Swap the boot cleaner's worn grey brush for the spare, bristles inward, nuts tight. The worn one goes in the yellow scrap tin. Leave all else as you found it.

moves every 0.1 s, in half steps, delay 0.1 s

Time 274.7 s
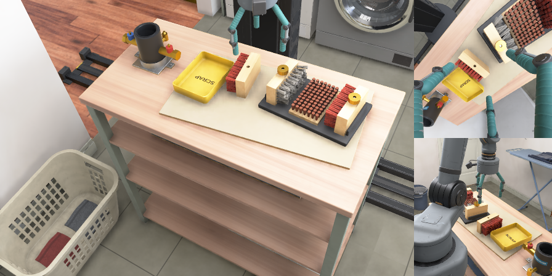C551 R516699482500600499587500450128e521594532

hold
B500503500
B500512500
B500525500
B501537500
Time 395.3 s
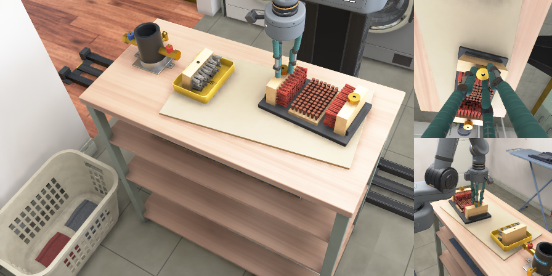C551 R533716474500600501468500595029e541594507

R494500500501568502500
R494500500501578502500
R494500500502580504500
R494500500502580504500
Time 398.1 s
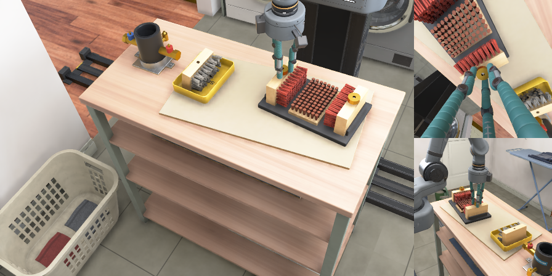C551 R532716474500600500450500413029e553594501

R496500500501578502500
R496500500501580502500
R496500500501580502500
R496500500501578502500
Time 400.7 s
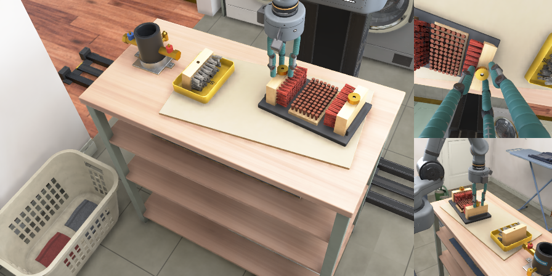C551 R532716474499600501414500448040e555594499

R500500500499390498500
R500500500499390498500
R500500500499390498500
R500500500501390497500
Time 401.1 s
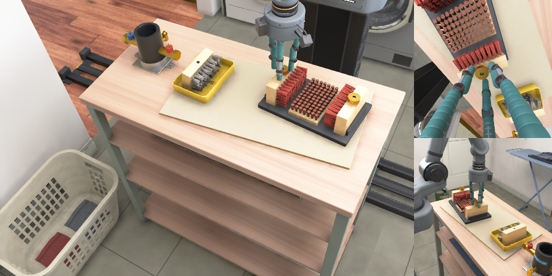C551 R532716474499600501481501402040e552594501

R500500500501390497500
R500500500499390498500
R498500501499390498500
R498500501501390497500
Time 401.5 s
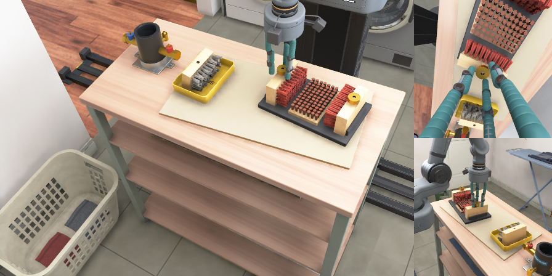C551 R532716474499600501560501420040e550593502

R500500500501390497500
R500500500499390498500
R500500500499392498500
R500500500501390497500
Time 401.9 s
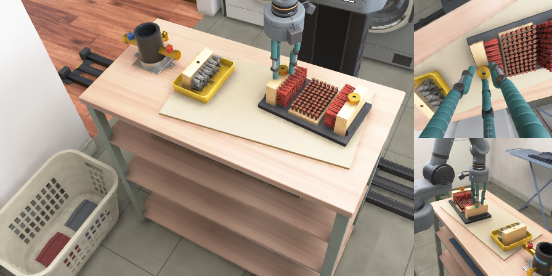C551 R532716474499600501600501492040e547593503

R500500500501390497500
R500500500499390498500
R500500500499390498500
R500500500499390498500
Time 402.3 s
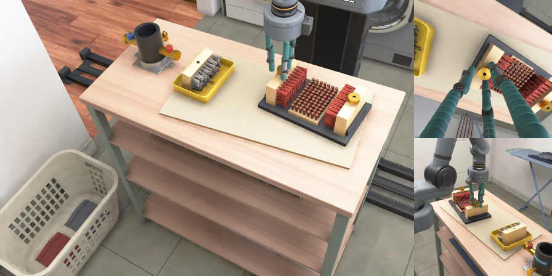C551 R532716474499600501573500568040e544593505

R499500498501390497500
R497500499502392499500
R498500501500402500500
R501500502499422498482
